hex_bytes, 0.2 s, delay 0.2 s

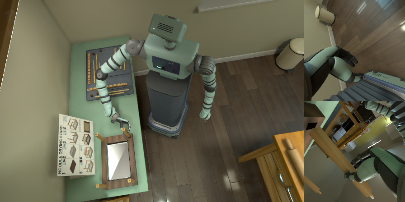R -271 1337 372, 22 -5 -97, 97 6 22, 16, tips 14 21 105, 18 50 106, 3 49 109. L 365 1745 623, -39 92 10, -80 -28 -53, 30, tips 13 -18 104, 17 -61 105, 3 -60 105. Base. Camera 2300, -6 91 41, 100 6 0

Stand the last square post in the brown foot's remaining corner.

82580F7ED7E87C180AFCE800800800800800800800800800800800800800800800A1B800800800800800800800800800800800800
